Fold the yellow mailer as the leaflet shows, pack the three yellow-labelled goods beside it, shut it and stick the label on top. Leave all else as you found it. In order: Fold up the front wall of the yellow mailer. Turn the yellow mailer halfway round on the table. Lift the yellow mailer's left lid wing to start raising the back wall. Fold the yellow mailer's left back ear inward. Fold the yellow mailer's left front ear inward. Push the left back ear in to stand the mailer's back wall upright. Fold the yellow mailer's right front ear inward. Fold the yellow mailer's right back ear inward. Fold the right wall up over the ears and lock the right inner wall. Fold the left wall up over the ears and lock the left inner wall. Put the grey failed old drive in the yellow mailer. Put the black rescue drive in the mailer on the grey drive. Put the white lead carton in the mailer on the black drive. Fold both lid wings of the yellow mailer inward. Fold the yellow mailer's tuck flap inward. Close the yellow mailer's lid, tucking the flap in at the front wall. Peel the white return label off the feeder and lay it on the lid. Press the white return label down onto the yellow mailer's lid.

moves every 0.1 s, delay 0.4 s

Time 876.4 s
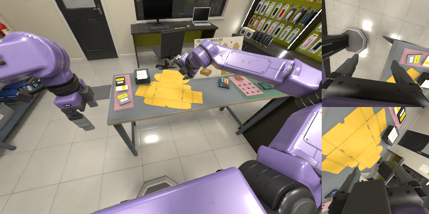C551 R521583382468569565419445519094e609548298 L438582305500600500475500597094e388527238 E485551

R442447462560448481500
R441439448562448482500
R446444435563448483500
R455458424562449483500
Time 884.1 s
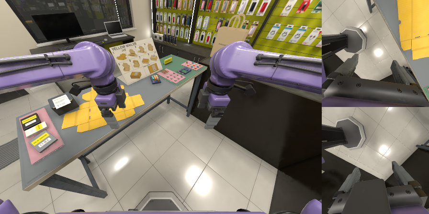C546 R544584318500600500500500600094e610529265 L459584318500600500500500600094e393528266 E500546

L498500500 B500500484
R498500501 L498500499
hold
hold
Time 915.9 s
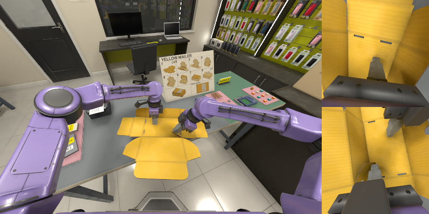C546 R519626327450587501502500600000e617565283 L492633344500598480503520598000e430555304 E500546

hold
hold
hold
hold
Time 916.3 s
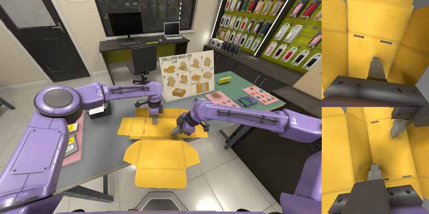C546 R517627324450587501502500600000e616564283 L492633344500598480503520598000e430555304 E500546

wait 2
R501488504
R502473508e500495498
R506459519
R512456529
R520463542
R527476551
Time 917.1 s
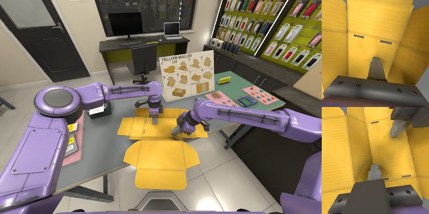C546 R517625325450587501502500600000e616564283 L492633344500598480503520598000e430555304 E500546

R532489557
R533497558e488505514
R533506557e486510517
R531515554
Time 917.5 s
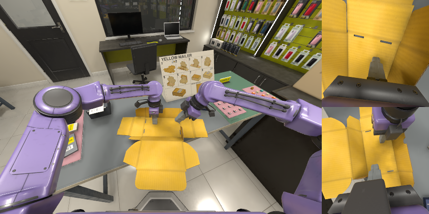C546 R522610336450587501502500600000e616560283 L492632344500598480503520598000e430554304 E500546

R524533541
R515548526
R508553510
R503545500
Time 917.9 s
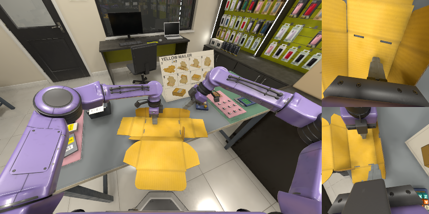C546 R534609356450587500502501600000e612561287 L492632344500598480503520598000e430554304 E500546

R504525488
R505505479e518503484
R503496472
R497493471
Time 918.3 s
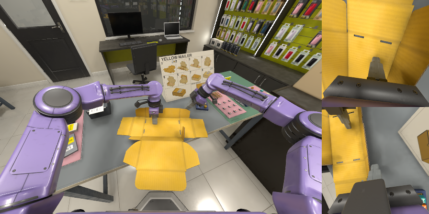C546 R539624364450587501502501600000e608567292 L492632344500598480503520598000e430554304 E500546

R489491474
R482490477
R475493481
R471497486
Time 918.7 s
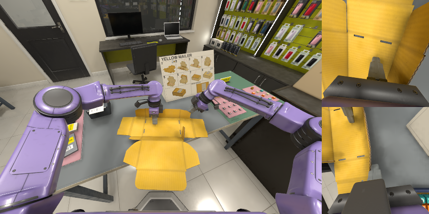C546 R541626357450587501502500600000e613568288 L492632344500598480503520598000e430554304 E500546

R468501493
R468505500e484501516
R471508508
R475510513
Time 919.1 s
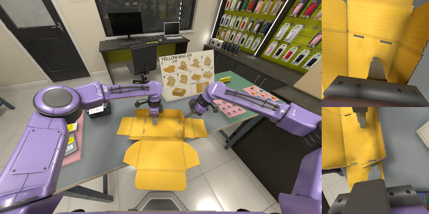C546 R535623349450587502503500600000e615566285 L492632344500598480503520598000e430554304 E500546

R481510516
R487510516
R493507512
R497502507500500499500
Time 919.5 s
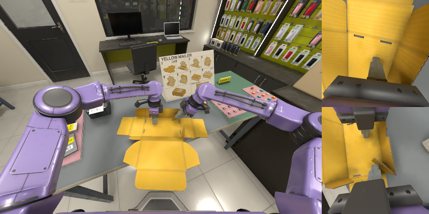C546 R523624349450587501502500600000e610565290 L492632344500598480503520598000e430554304 E500546

R499490502500500495500
R500477499500500489500
R503464494500500482500
R507458487499500477540e481459500
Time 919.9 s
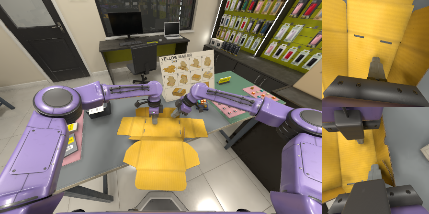C546 R518627353450587501502500600000e604566294 L492632344500598480503520598000e430554304 E500546

R518463478499500475540e487460494
R527474471499500474540e494465489
R530487470499500477540
R526494474499500481540
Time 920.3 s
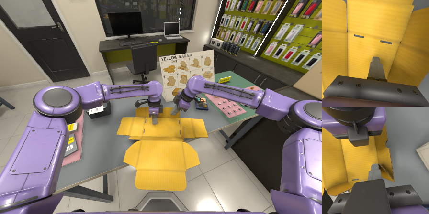C546 R518618352464593501502500600000e601559295 L492632344500598480503520598000e430554304 E500546

R517499484499500489526
hold
hold
R501501502499500499500
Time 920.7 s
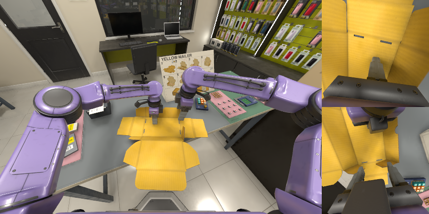C546 R527609342493600501502499600079e598546292 L492632344500598480503520598000e430554304 E500546

hold
hold
R499503487501500500500
R498505475
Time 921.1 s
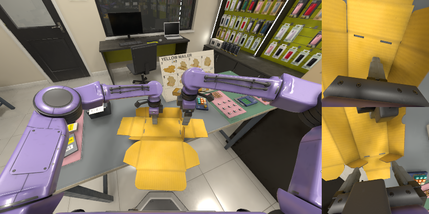C546 R530608339500600500502500600094e598543290 L492632344500598480503520598000e430554304 E500546

R498511470502500500500
R500516477502501500500
R500517489508501500500e510505495
R501514500513500500500e509505496
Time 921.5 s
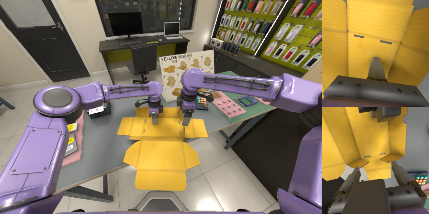C546 R530609336500600501502499600094e598543290 L492632344500598480503520598000e430554304 E500546

R500508510511500500500e505504499
R501504516
R501506522
R501507524502500499500
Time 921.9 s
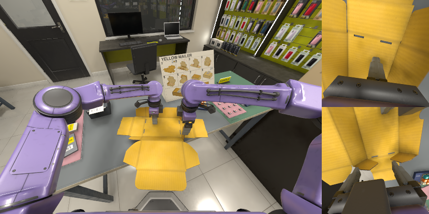C546 R530614329501600508503492600094e602542287 L492632344500598480503520598000e430554304 E500546

R502509523504500499500
R502510522506500500500
R502511521507500500500
R501512519507500500500
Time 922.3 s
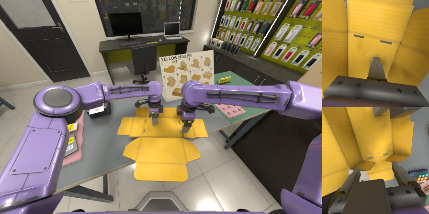C546 R530613334500599513503487599094e602543288 L492632345500598481503519598000e430554304 E500546

R501515514499500499500e495509509
R500518507490500500500
R499517499490500500500
R498514495495500500486
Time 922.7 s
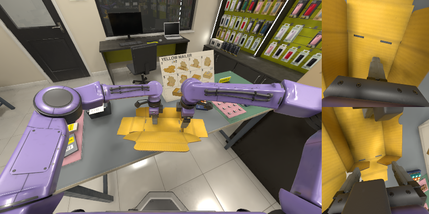C546 R530614341500598519503481598093e601544289 L492632344500598480503520598000e430554304 E500546

R498514491498500500500
R498515494496500500486
R497516492492500500500
R497515495490501500487
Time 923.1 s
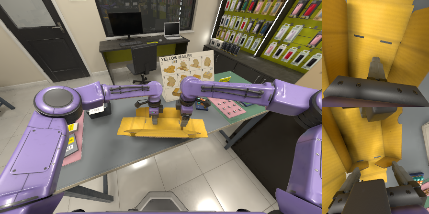C546 R530616342500599511503489599089e599546292 L492633345500598480503520598000e430554304 E500546

R498515495491501500500
R498513500495501501500
hold
hold
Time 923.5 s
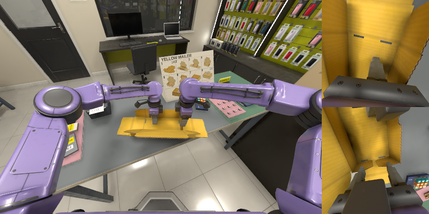C546 R529617339501600505502495600053e598546292 L492633345500598481503519598000e430555305 E500546

R500512502
hold
hold
L500492499
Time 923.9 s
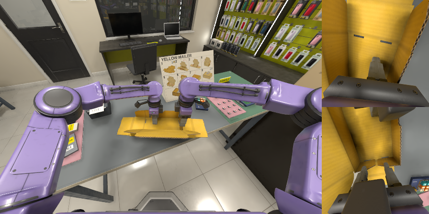C546 R528617338500600500503500600050e597546293 L492633345500598481503519598000e430554305 E500546

L500474499498500499500
L497452503500500494500e484480490
L490440510503500488500e469480486
L476446522506499481500e452490484
L462460533508499477500e443504483
L451480542508497474500
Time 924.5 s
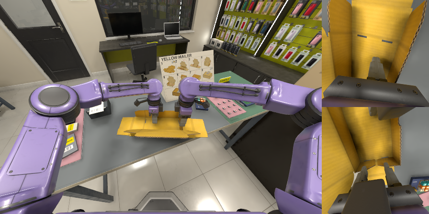C546 R528617338500600500503500600049e597546293 L492627344500598480503520598000e430552304 E500546

L448497545508497474500
L457523538507497478500
L470543527506497483500
L485551513503498491500
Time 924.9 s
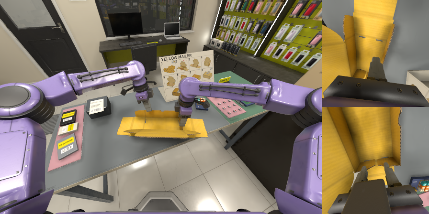C546 R528617338500600500503500600050e597546293 L482608352524596488506511599000e415548298 E500546

L494546501e488525497
L496529488e487513493
L494514479500500500500
L496503473
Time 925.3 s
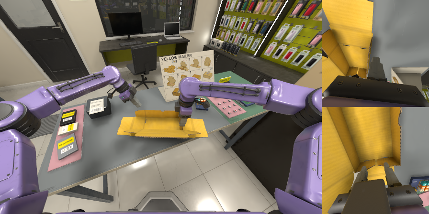C546 R529617338500600500504500600050e597546293 L469614363547588497504501600000e399559294 E500546

L502502471
L510502472
L517503474
L524504480
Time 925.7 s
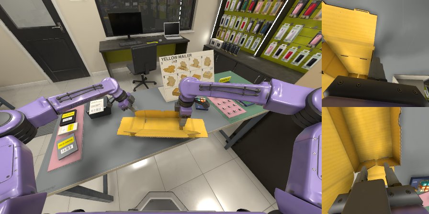C546 R528617338500600500504500600049e597546293 L466625358550587499503500600000e394565291 E500546

L529505486
L532506495
L532505502e517499515
L530505510e519504517
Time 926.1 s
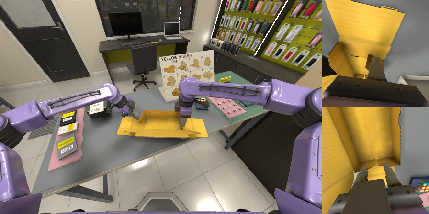C546 R528617338500600500503500600049e597546293 L469625348550587499503499600000e389563286 E500546

L526505515e521503517
L521504518e520502515
L515503518e517502512
L508502514
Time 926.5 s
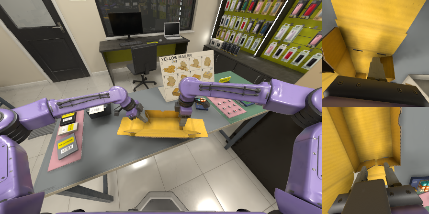C546 R528617338500600500503500600050e597546293 L480627345550587499503500600000e393562290 E500546

L504502509
hold
hold
hold
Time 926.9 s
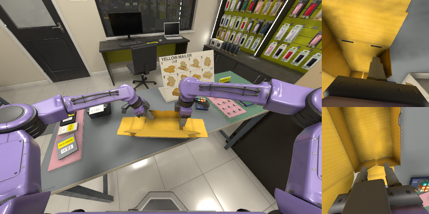C546 R528617338500600500503500600050e597546293 L488628351550587498503500600000e400563295 E500546

L500487501
L498471499
L488455494500500498500
L475453488499500496500
L458462484499500495500
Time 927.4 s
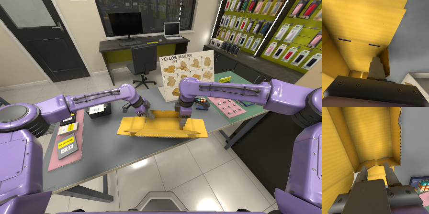C546 R528617338500600500504500600050e597546293 L488628352550587498503500600000e401564296 E500546

L445477481499500494500e454507459
L437493478499500494500e453517454
L436505476499500494500
L444522475499501495500
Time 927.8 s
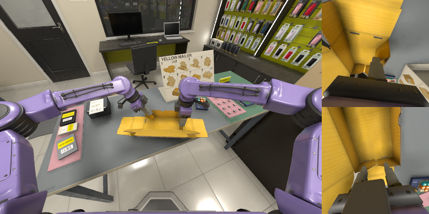C546 R528617338499600500504500600050e597546293 L484614349552585499503500600000e396558292 E500546

L455536472499501496500
L471544464
L485542456499500499500
L506529453
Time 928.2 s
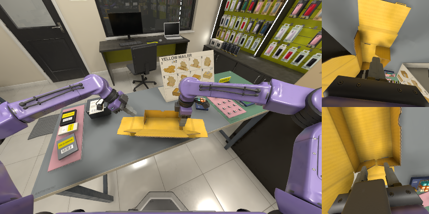C546 R528617338500600500504500600050e597546293 L464608341558581499502499600000e380562275 E500546

L524515459
L538505478
L542502498
L528501516499500502500
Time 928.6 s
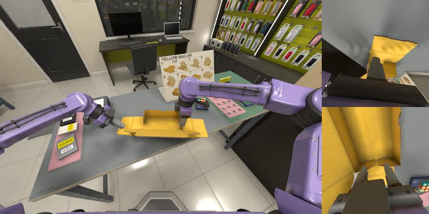C546 R528617338500600500504500600050e597546293 L451622327561579499503499600000e371570259 E500546

L511501525499500503500e511494527
L502501532500500505500
L504502533499501506500
L512502532495503507500
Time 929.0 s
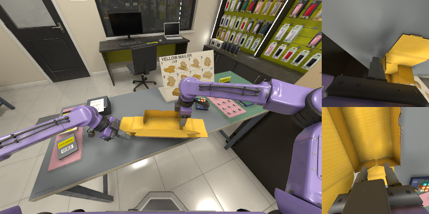C546 R528617338500600500504500600050e597546293 L462625317561579499503500600000e371571259 E500546

L518503530491506506500
L525504524488508506500
L530505517487508505500
L533505507491505503500
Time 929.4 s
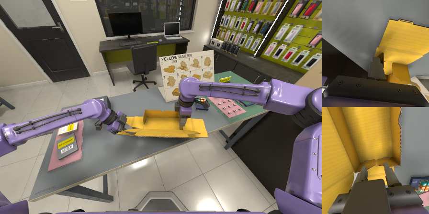C546 R528617338500600500504500600049e597546293 L465625326557582497504501600000e376568269 E500546

L532505500
L529505492e512500510
L525504487e507501506
L520504485e502501502
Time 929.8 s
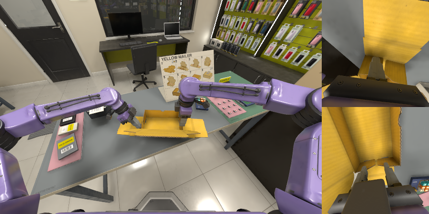C546 R528617338500600500504500600049e597546293 L473626334550585481512514598000e388564286 E500546

L514502485e500499500
L508502490e499499499
L503501495e499500499
hold
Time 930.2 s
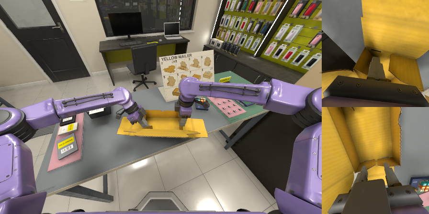C546 R528617338500600500504500600050e597546293 L484627332548585478514518597000e395563292 E500546

hold
hold
L501490502
L500479504
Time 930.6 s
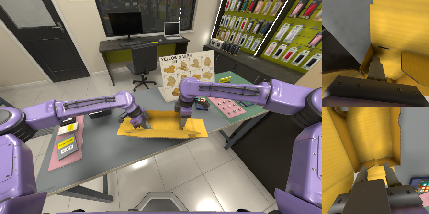C546 R528617338500600500503500600050e597546293 L487628327548585478513518598000e395563291 E500546

L496464507
L490458509500501500500
L479461512502504501500
L468470513506510502500
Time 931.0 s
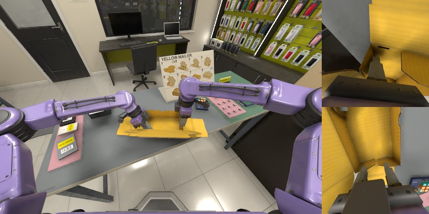C546 R528617338500600500503500600050e597546293 L487626327548585478513518598000e395563291 E500546

L458481514513520503500e485499486
L453488514519529505500e485503487
L451494514522536507500
L450497514521539508500
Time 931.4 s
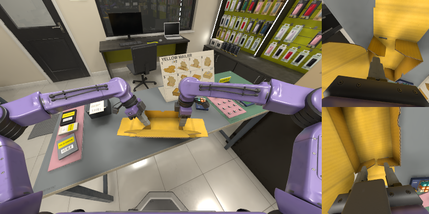C546 R528617338499600500503500600050e597546293 L482612330547585479516516597000e394557289 E500546

L450501514520541509500
L450504514518542510500
L451509513516543511500
L453514513514543512500e490514492
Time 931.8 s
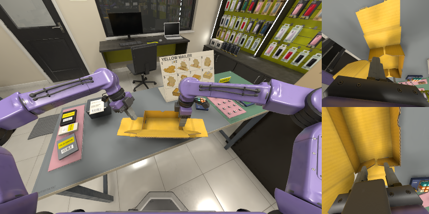C546 R528617338499600500503500600050e597546293 L465607334535592484549496587000e388557284 E500546

L460526511512544513500
L469536510510542513500
L481546506506531510500
L490548504503518506500
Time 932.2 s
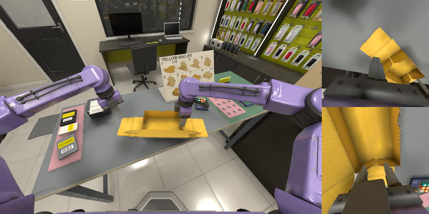C546 R528617338499600500503500600050e597546293 L447608338518598492587488548000e384559279 E500546

L497543502501507503500
L499533503
L501520502
hold
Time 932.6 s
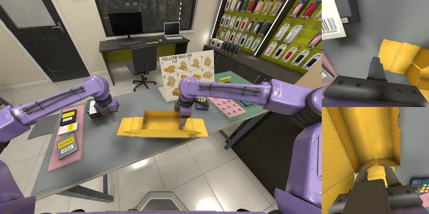C546 R528617338499600500503500600050e597546293 L437618340503600499600497506000e381565278 E500546

hold
hold
hold
hold
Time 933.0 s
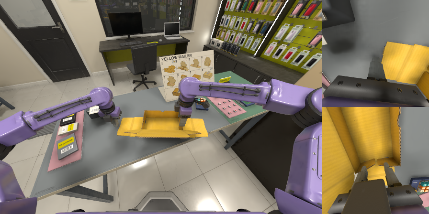C546 R528617338499600500503500600050e597546293 L436631340500600500600500499000e381569278 E500546

L501501503
L501502505
hold
hold
L501501502
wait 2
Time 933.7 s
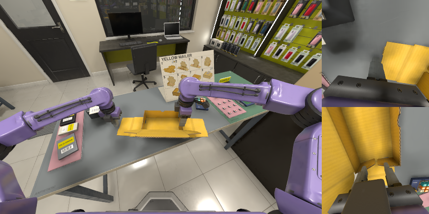C546 R528617338499600500503500600050e597546293 L436632341500600500600500500000e381569278 E500546

L502505501
L504509499500499500500
L509508499e501505502
L512504501
L512503501
L508502502
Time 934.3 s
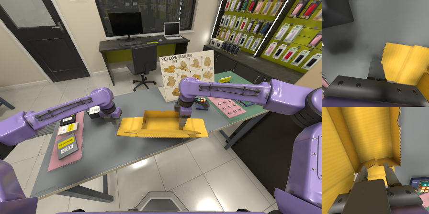C546 R528617338499600500503500600050e597546293 L436632341500600500600500500000e381569279 E500546

L507499502
L507494502
L508489502
L509487502
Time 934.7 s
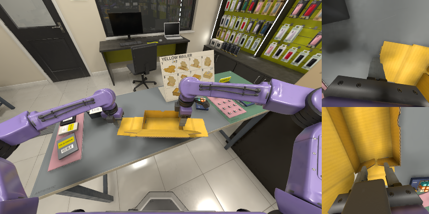C546 R528617338500600500503500600050e598546293 L439633340499600500600501500000e382570280 E500546

L503494502
L496504502
L495513502
L498515502
